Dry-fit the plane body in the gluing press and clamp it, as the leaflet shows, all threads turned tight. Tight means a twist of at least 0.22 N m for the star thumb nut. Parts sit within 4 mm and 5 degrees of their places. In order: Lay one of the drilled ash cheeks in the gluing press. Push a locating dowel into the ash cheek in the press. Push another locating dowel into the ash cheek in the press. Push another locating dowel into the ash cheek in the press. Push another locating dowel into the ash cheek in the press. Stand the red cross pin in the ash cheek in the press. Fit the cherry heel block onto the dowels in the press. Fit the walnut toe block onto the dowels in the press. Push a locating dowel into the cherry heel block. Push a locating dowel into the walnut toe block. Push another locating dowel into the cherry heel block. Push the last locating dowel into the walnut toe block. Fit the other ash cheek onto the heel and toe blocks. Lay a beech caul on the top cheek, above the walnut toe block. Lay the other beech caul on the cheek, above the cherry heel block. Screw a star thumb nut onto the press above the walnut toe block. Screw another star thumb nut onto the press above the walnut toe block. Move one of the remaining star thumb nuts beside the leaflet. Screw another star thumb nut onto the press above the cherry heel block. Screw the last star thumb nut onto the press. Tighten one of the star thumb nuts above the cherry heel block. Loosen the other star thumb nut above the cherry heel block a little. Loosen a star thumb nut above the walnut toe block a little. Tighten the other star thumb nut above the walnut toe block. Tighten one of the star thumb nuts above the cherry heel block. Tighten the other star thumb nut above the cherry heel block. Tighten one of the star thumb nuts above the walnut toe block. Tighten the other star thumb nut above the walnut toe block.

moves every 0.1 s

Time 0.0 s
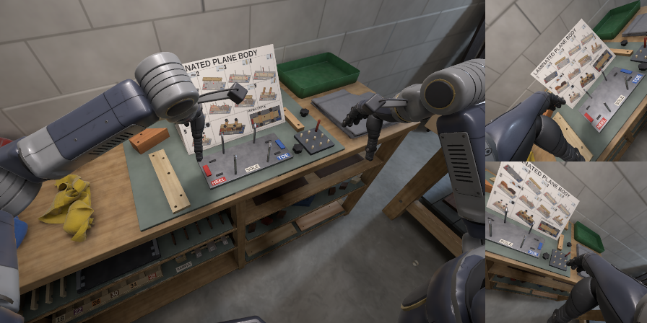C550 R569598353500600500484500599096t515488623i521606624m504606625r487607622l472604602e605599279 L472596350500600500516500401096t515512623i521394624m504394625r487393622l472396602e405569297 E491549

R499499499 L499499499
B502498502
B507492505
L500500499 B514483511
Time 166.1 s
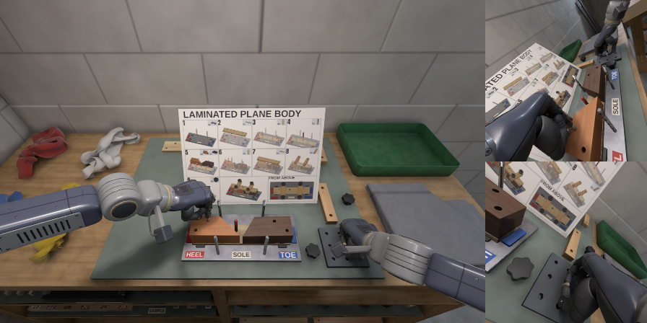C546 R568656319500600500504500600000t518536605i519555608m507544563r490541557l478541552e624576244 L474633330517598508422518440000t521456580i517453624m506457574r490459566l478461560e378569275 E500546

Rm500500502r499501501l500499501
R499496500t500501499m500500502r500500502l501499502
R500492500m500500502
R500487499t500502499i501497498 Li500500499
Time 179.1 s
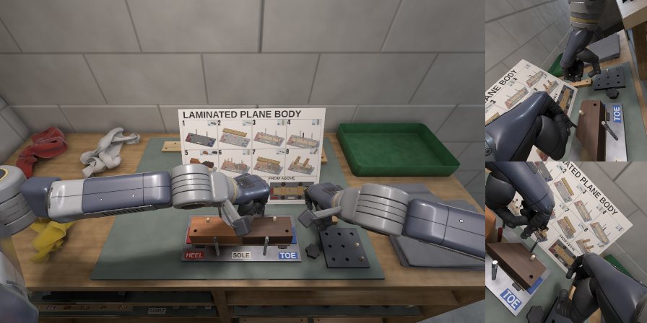C546 R545628325501600501477500597012t518528606i518566608m507543574r490540566l478539560e620569269 L510626329515599506422516439000t521456580i517452625m506457574r490459566l478461560e401576300 E500546

R548504484500485501500e520471428 L532500499501500499500
R544514482500488501500e510474439 L520503499
R540522480500490500500e503478453 L509507499
R537527479500492500500e499479466 L502508499
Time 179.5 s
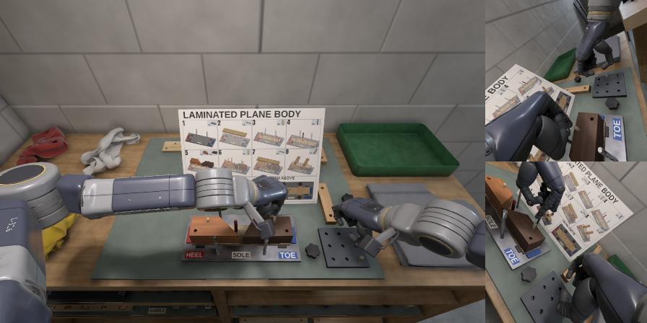C546 R562634318500600500462500593012t518528606i518566608m507543574r490540566l478539560e625558242 L518628329515599507422516439000t521456580i517452625m506457574r490459566l478461560e410579306 E500546

R534528479500493500500
R529526482500494500500 L499500500
R522524486500495500500
R513522491
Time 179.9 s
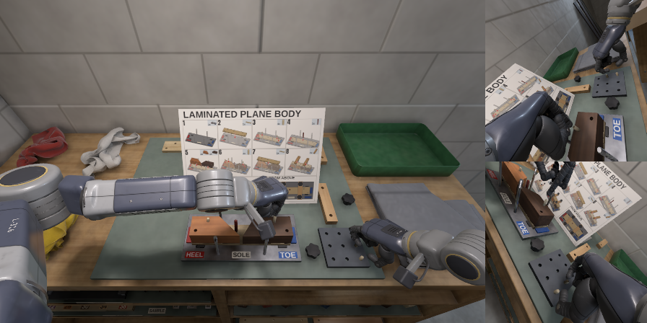C546 R577647310500600500454500589012t518528606i518566608m507543574r490540566l478539560e624548237 L518629329516599507422516439000t521456580i517452624m506457574r490459566l478461560e411580306 E500546

R505518496
R500511498
L499499498
R499500499
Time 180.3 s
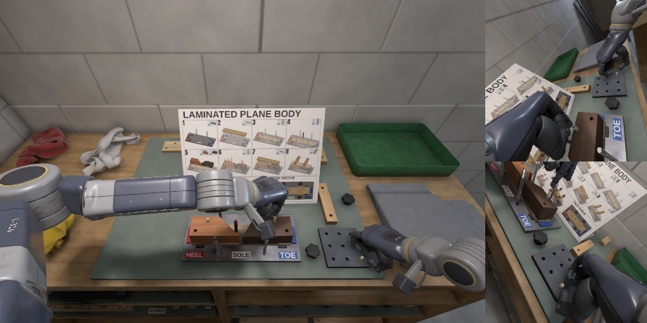C546 R577652310500600500454500589012t518528606i518566608m507543574r490540566l478539560e625552237 L518629329516599507422516439000t521456580i517452624m506457574r490459566l478461560e411580306 E500546

hold
hold
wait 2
R498498499
hold
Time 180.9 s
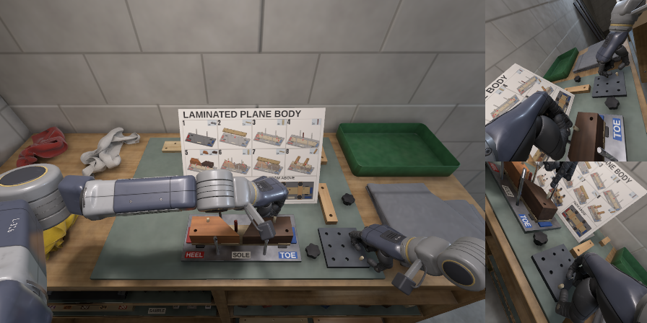C546 R577651310500600500454500589012t518528606i518566608m507543574r490540566l478539560e625552237 L518629329516599507422516439000t521456580i517452625m506457574r490459566l478461560e411580306 E500546

R498499499
hold
hold
R499504499500499500500t500505500i500494500 L499504499
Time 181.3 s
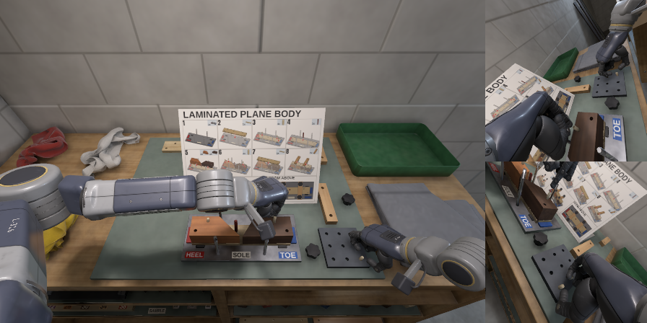C546 R577651310500600500454500589012t518528606i518566608m507543574r490540566l478539560e625553237 L518629329516599507422516439000t521456580i517452624m506457574r490459566l478461560e411580306 E500546

R499508499 L498508499
R499509499i500494500 L498509499
R499507499t500502500i501494500 L499508499
R499504499i501494500 L499507498
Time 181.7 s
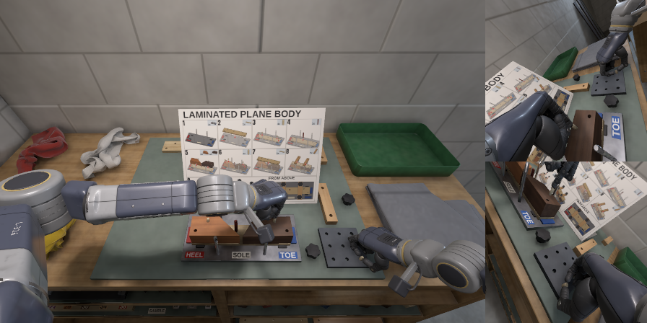C546 R577655310500600500453500588002t518533607i519557609m507543574r490540566l478539560e625556237 L519632329516598507422517439000t521456580i517452625m506457574r490459566l478461560e411582305 E500546

Rt500502500i501494500 L498508497
Rt500503500i501495499 L497510498
Rt500499500i500499499 L496512499
Rt500501498i500497497r500500499l501500499 L496514499
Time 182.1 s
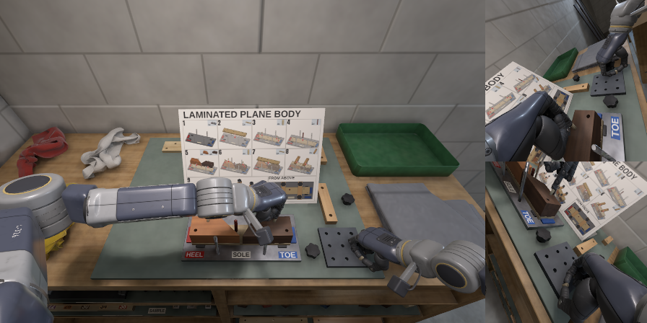C546 R577655310500600500453500588000t518534607i519554609m507543574r490540566l478539560e625557238 L519633329517598508422518440000t521456580i517450625m506457574r490459566l478461560e410584305 E500546

Rt501504497i501495497m500500497r500500497l501500497 L496517499i500503499
Rt501507497i501494497 L495519500
Rt501504498i501495497m500500497r500500497l501500497 L495522499e501504499
Rt500504498i501494497m500500497r500500497l501501497 L495525499
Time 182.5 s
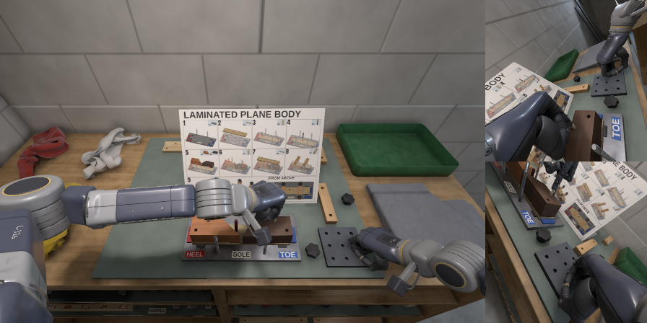C546 R577656311500600500453500588000t518535606i519554608m507543570r490540563l479539556e625557238 L519633330519598509423520440000t521456580i517451625m506457574r490459566l478461560e410585305 E500546

Rm500500497r500500497 L495527499
Rt500505498m500500497r500500497l500500498
Rt501505498i501493496m500500497r500501497l500500498
Rm500500497l500500498 L495527499
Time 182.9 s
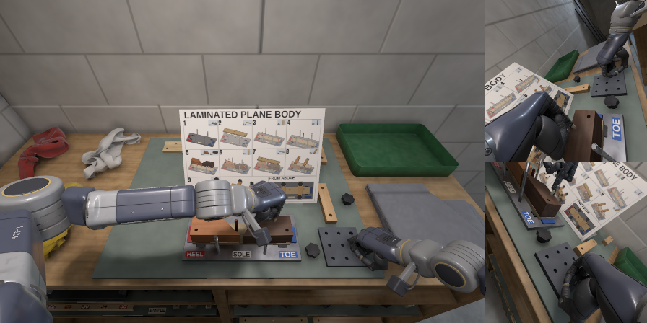C546 R577656311500600500453500588000t517535606i519554608m507543566r490540559l479540553e626557239 L519634330520598509423521440000t521456580i517452625m506457574r490459566l478461560e410585305 E500546

Rm500500497r500501498l500501498 L495525499
Rr500501498 L496517498
Rm500501498l500501499 L498509497
L499508498
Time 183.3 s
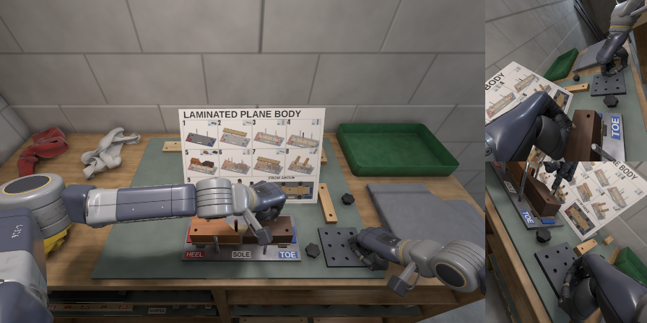C546 R577656310500600500453500588000t518535606i519553608m507544563r490541557l478541552e625557238 L519633329518598508422519440000t521456580i517451625m506457574r490459566l478461560e410584304 E500546

R500499499m500501499r500501499l500501499 L498508498i501504499
Li501504499
hold
R499498499r499501499 L498508497
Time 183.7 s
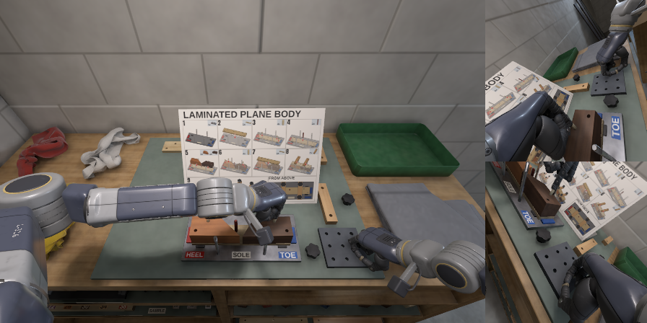C546 R577655310500600500453500588000t518535606i519554608m507545563r490542556l478541551e625557237 L519633329517598508422518440000t521456580i517451625m506457574r490459566l478461560e410584304 E500546

R499495499
R500491499
R500486499
R499485499 Li500504498
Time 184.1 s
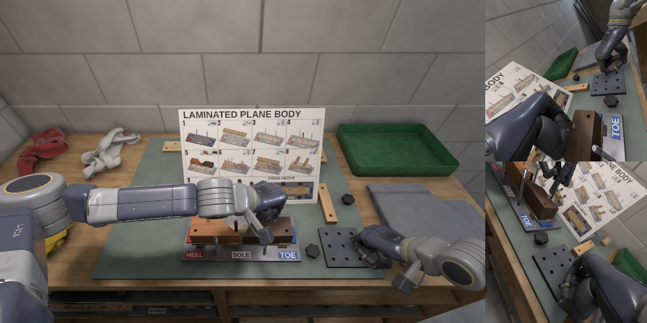C546 R577651310500600500453500588000t518535606i519553608m507545563r489543556l478542551e625552238 L519633329517598508422518440000t521456580i517452625m506457574r490459566l478461560e411584305 E500546

R498490500
Li500505498
R499499500
hold
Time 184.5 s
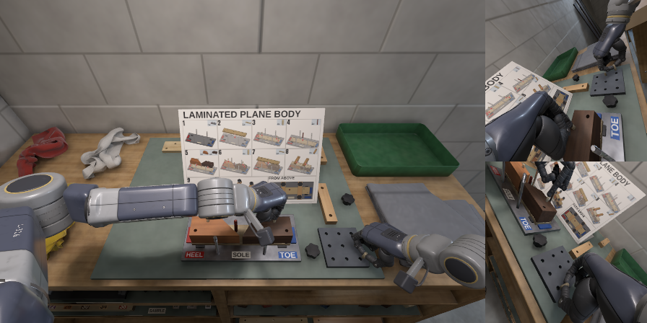C546 R577649310500600500453500588000t518535606i519553608m507545563r489543556l478542551e624549239 L519633329517598507422518440000t521456580i517454624m506457574r490459566l478461560e411584305 E500546

Li501505498
L497507498i500504499
L498505499
L499502499i500501500
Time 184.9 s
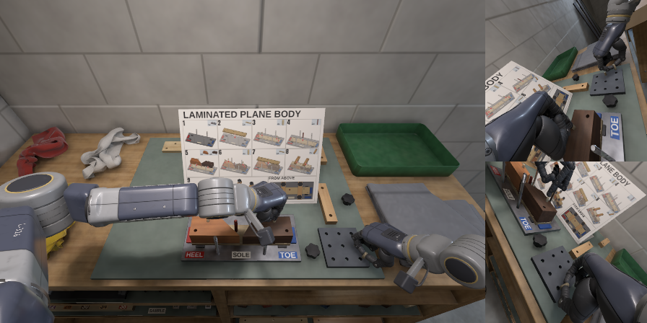C546 R577649310500600500453500588000t518535606i519553608m507545563r489543556l478542551e624549239 L519633329516598507422517440000t521456580i518455624m506457574r490459566l478461560e411584305 E500546

L498502499i500501500
L496504499
L495506499i500499500
L495509499
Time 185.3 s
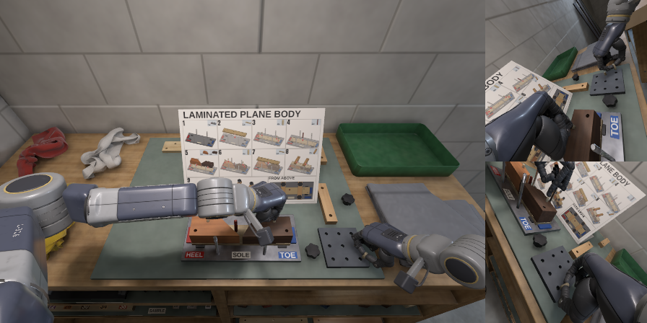C546 R577649310500600500453500588000t518535606i519553608m507545563r489543556l478542551e624549238 L519633329517598507422517440000t521456580i518454624m506457574r490459566l478461560e410584305 E500546

L496512499
L496515500i500501500
L496516500
L496517500
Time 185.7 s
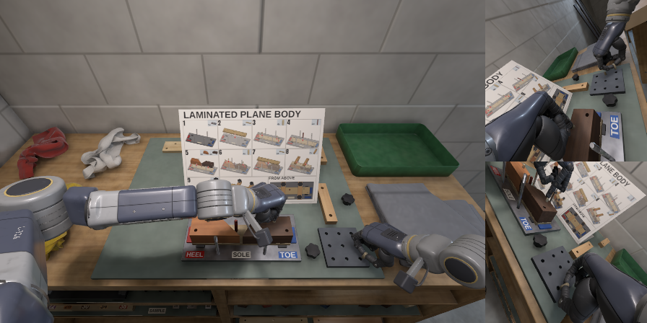C546 R577650310500600500453500588000t518535606i519553608m507545563r489543556l478542551e624549239 L519635329518598508422519440000t521456580i518455624m506457574r490459566l478461560e410585304 E500546

L495520500i499499500
L495523499
Li499496501
Li499498500
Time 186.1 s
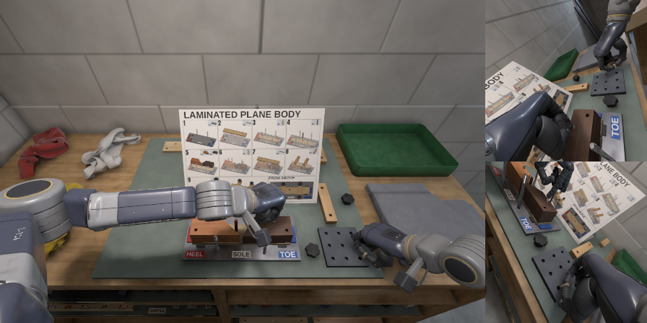C546 R577650311500600500453500588000t518535606i519553608m507545563r489543556l478542551e625549240 L519635330519598508423520440000t521456580i518455623m506457574r490459566l478461560e410586304 E500546

hold
L495522499i499497501e503503501
L496513498i499496502
L497505497i499497502
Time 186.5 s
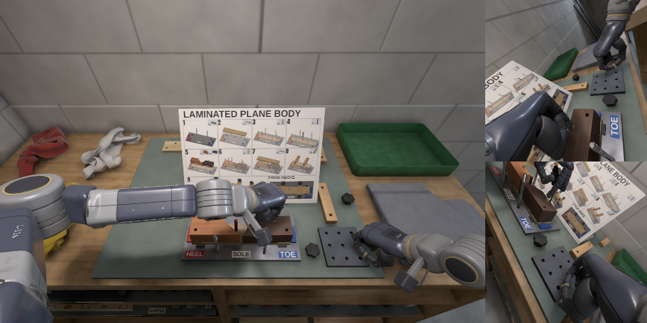C546 R577649310500600500453500588000t518535606i519553608m507545563r489543556l478542551e624549239 L518634329517598507422518440000t521456580i517453624m506457574r490459566l478461560e410584305 E500546

L498503498i499498501
Li499500500
L499503499i499498501
Li499497501
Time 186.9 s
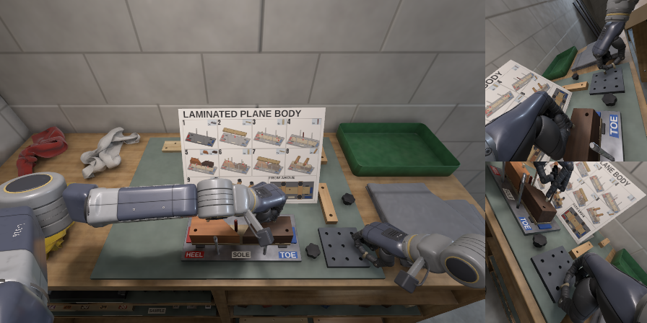C546 R577649310500600500453500588000t518535606i519553608m507545563r489543556l478542551e624548239 L518634329516598507422517439000t521456580i517453624m506457574r490459566l478461560e411584305 E500546

R497499499t501506497i501492495r500501500 L498502499
R490496501t502509496i502490493 L497497499i499497501
R482492504i503489493 L495492499
R471487507501501500500t502511495 L488490499i499500500
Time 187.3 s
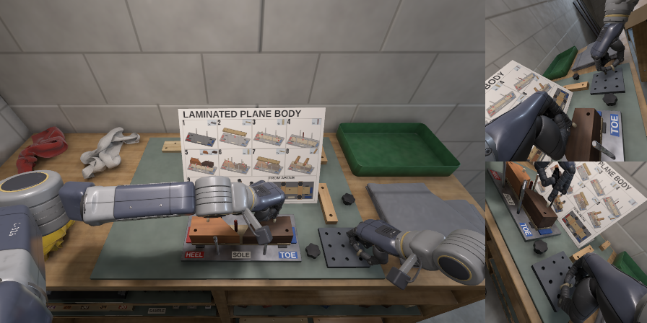C546 R571647311500600500453500588000t518535606i519553608m507545563r490543556l478542551e625553236 L517632328516599507422517439000t521456580i517450625m506457574r490459566l478461560e410582304 E500546

R461483508501502500500t501509496i502490494 L480492499i500502500
R456481510501502500500t501506498i502493496 L470492499e475486487
R453481511502502501500t500504499 L465491499e470482483
R452483511i500494496 L464491499i500501500e471481481
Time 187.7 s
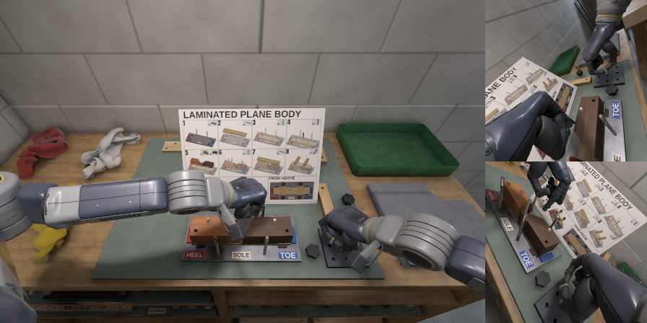C546 R552639316498600502456497590000t518535607i521552608m507545563r490543556l478542551e625571241 L504628329516599507422517439000t521456580i517452624m506457574r490459566l478461560e399577299 E500546

R452486511501502501500t501505498 L466492499i500500501
R454489511501502501500 L472493499
R458491509 L480495499
R466494507501501501500 L489497499
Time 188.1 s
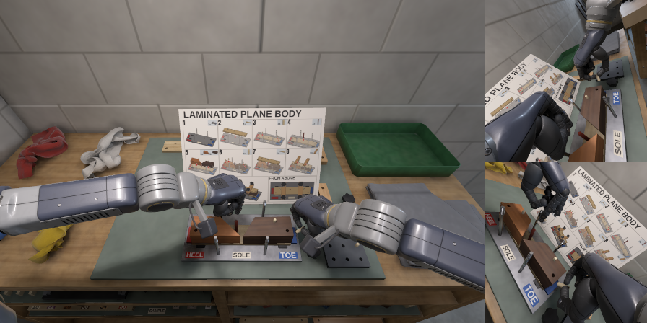C546 R533634321497600503458496591000t518534607i519552608m507545563r490543556l478542551e619584261 L494626328516598507422517439000t521456580i517453624m506457574r490459566l478461560e390571291 E500546

R474496505e485511530
R484502503501500500500e490507519
R493507501501500500500e494506507
R498506499
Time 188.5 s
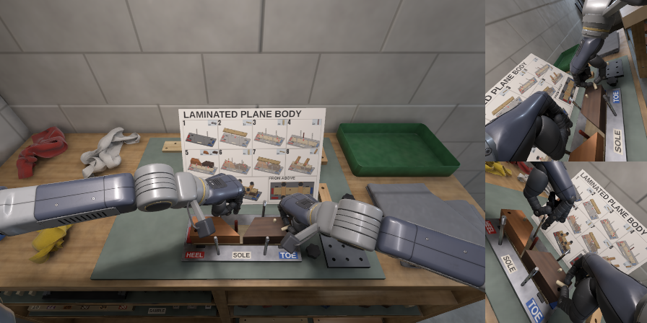C546 R527636323497600504459495591000t519534607i519552608m507545563r490543556l478542551e615588270 L493626328516599507422516439000t521456580i517453624m506457574r490459566l478461560e389570290 E500546

hold
hold
hold
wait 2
R501500499t500506497i501496498
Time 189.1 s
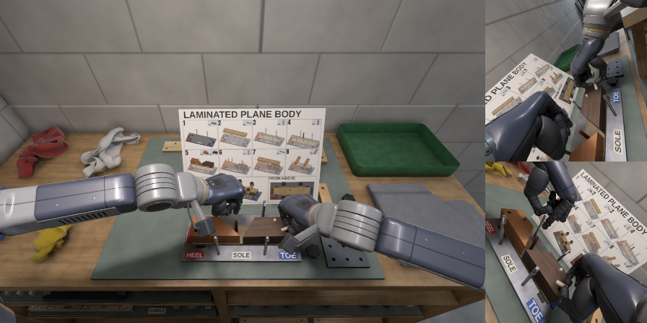C546 R527636323497600504458495591000t518534607i519552608m507545563r490543556l478542551e614589269 L493626328516599507422516439000t521456580i517453624m506457574r490459566l478461560e389570290 E500546

hold
hold
hold
R499499498504497498500
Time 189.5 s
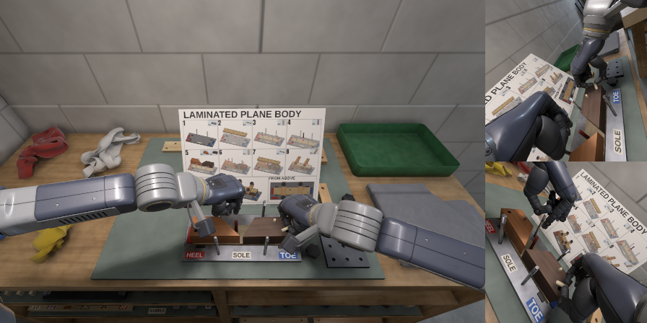C546 R528636323497600505458494591000t519535607i519552608m507545563r490543556l478542551e615589269 L493626328516599507422516439000t521456580i517453624m506457574r490459566l478461560e389570290 E500546

R499499498508493497500
R499498497513489495500
R499498496517485494500
R498498496519483493500
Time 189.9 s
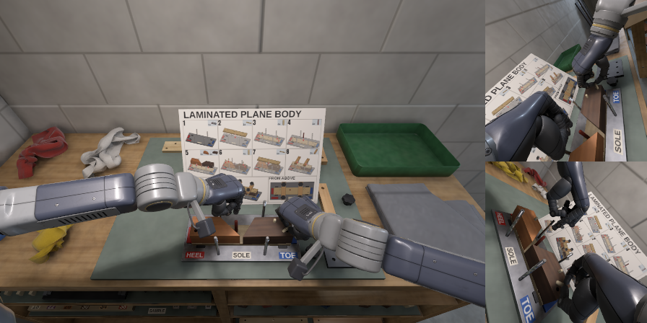C546 R527635323502597526441480578000t519535607i519552608m507545563r490543556l478542551e616588265 L493626328516599507422516439000t521456580i517453624m506457574r490459566l478461560e389570290 E500546

R498498496519483493500i501495497
R499498497519483493500 L500500499
R499498497520483493500t500506496
R499498496520482493500
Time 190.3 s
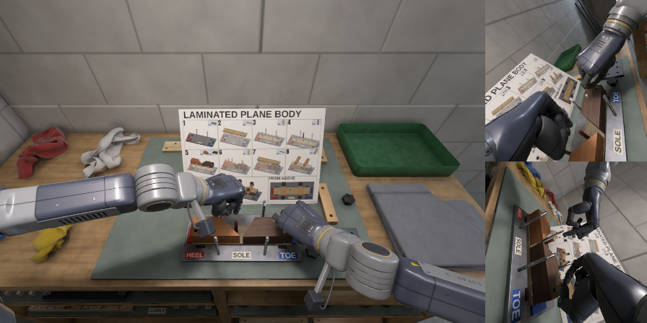C546 R527634323503586550423469556000t518535607i520552608m507545563r490543556l478542551e619589255 L493626329516599507422516439000t521456580i517453624m506457574r490459566l478461560e389571290 E500546

R500498496520482493500t500508496i500494496
R500499497520483492500i500493496
R500499498519483492500t500510495i501491495
R500499498519482493500t501508496i502492496
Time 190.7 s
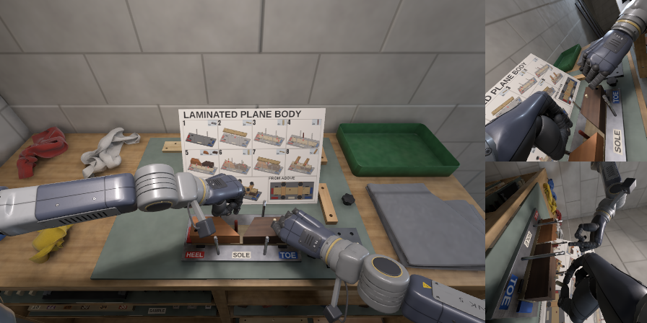C546 R526633323494565576407468520000t518535606i523552609m507545563r490543556l478542551e620590242 L493626329516599507422516439000t521456580i517453624m506457574r490459566l478461560e389571290 E500546

R500500498520482493500t501509495i501491494
R500499498520483493500t502510495i498490493
R501499497519483493500t501510496i500492495
R501499498519483493500
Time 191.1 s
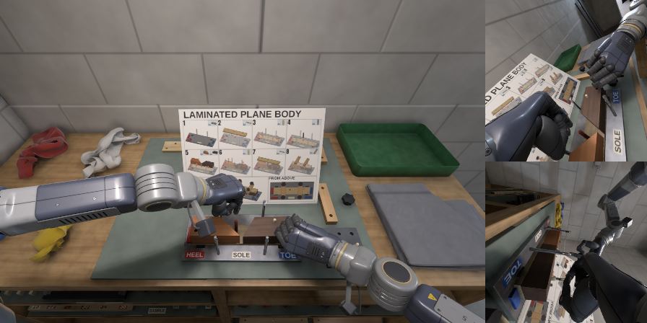C546 R526632323478542588403478486000t518539605i520549607m507545563r490543556l478542551e614598227 L493626329516599507422516439000t521456580i517453624m506457574r490459566l478461560e389571290 E500546

R500500499512489495500
Rt501510495
R499499499500499500500i501491494
Rt501509495i501492494
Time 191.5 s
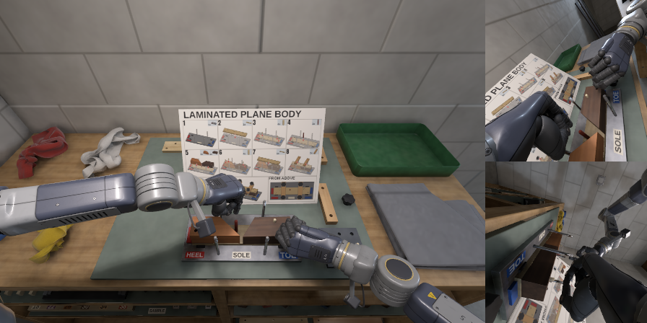C546 R526631323473536589404482478000t517540605i520549607m507545563r490543556l478542551e612601224 L493626329516599507422516439000t521456580i517453624m506457574r490459566l478461560e389571290 E500546

Rt501504498i501497497m500501498r500501498l500501499
R500499499499501501500t500501499i500499498
R501499499496505502500t500497500i499504500m500499502r500499501l500499501
R503499499492510504500t500490501i498512501m500498508r500496505l501497507
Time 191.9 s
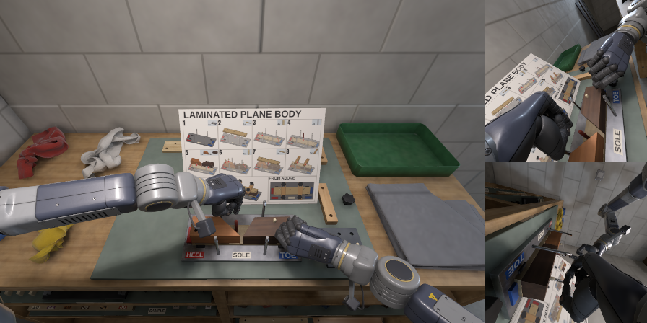C546 R527631323477539589404479484000t517538605i520552607m507544563r490543556l478541551e612600224 L493626329516599507422516439000t521456580i517453624m506457574r490459566l478461560e389571290 E500546

R505498498488515507500t500488501i498516501m499498511r500497511l501497509
R507497498484519509500t500491501m499501508
R508497499482522510500i499505500m500500505r500500505l501500504
R508497500481523510500r500500502
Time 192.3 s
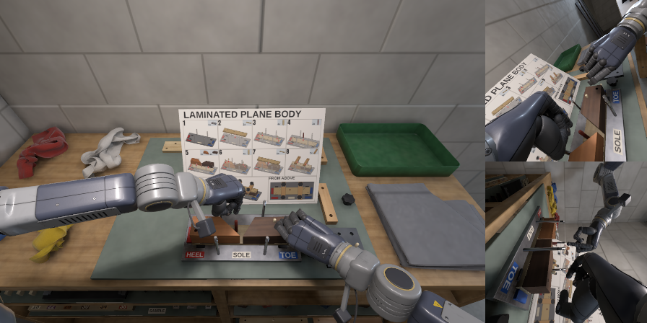C546 R530631322493556583407467514013t517528606i518566608m506544573r490540565l478539559e615596227 L493626329516599507422516439000t521456580i517453624m506457574r490459566l478461560e389571290 E500546

R508497501481523510500
R509497501481523510500t500501500
R509497500482523511500
R509497500482523510500i500499500
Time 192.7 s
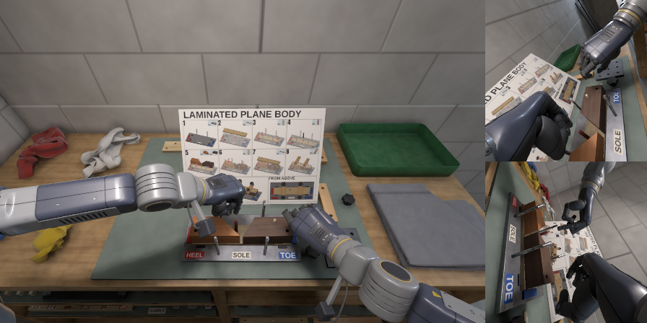C546 R535631322508580560428464559012t517528606i518566608m506543574r490540566l479539560e618594236 L493626329516599507422516439000t521456580i517453624m506457574r490459566l478461560e389571290 E500546

R510498501481523510500
R512499501481523510500
R516502500481523510500
R522505499482522510500
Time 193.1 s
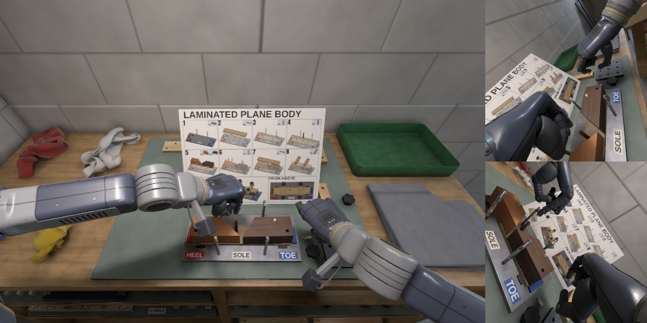C546 R541632322510595531458476588011t517528606i518565608m506543574r490540566l479539560e616598243 L493626329516599507422516439000t521456580i517453624m506457574r490459566l478461560e389571290 E500546

R532510499484519508500
R540514498486516507500
R544517497489513506500
R545519496492510504500
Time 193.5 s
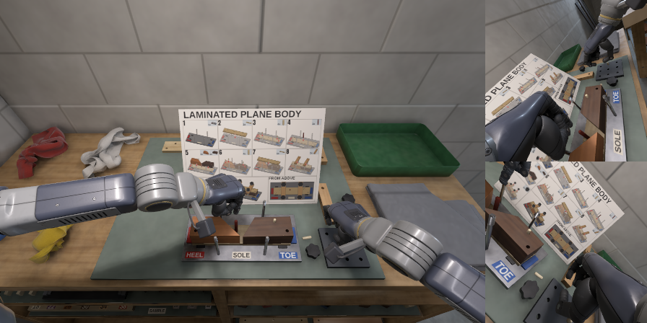C546 R558639320504599510481491598011t517528606i518565608m506543574r490540566l479539560e617595236 L493626329516599507422516439000t521456580i517453624m506457574r490459566l478461560e389571290 E500546

R544520496493508503500
R541519496494507503500
R534517497496506503500
R525516497497504502500e502490492
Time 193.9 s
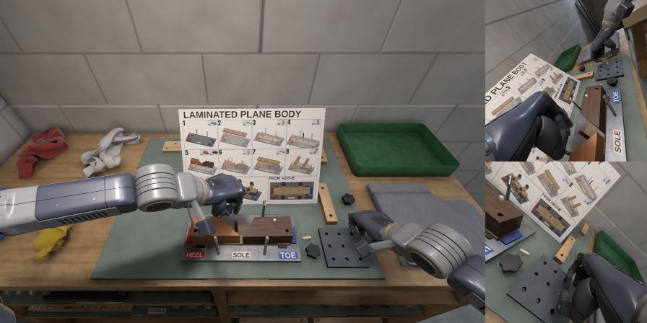C546 R575647319500600501491499600011t517528606i518565608m506543574r490540566l479539560e619588226 L493626329516599507422516439000t521456580i517453624m506457574r490459566l478461560e389571290 E500546

R514514498498502501500
R506512499
hold
R499501499
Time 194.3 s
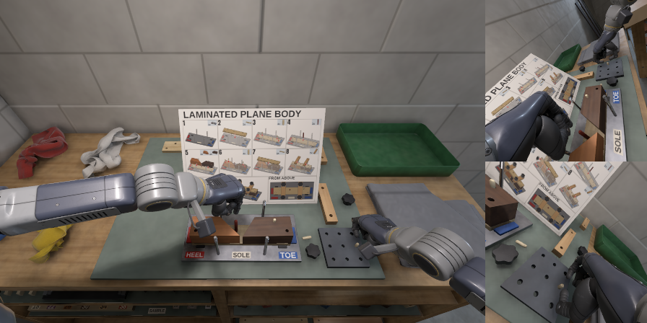C546 R577651319500600500492500600011t517528606i518565608m506543574r490540566l479539560e619587225 L493626329516599507422516439000t521456580i517453624m506457574r490459566l478461560e389571290 E500546

hold
hold
hold
R499504499t500501500i500498500
R499508499t500504500i500495500
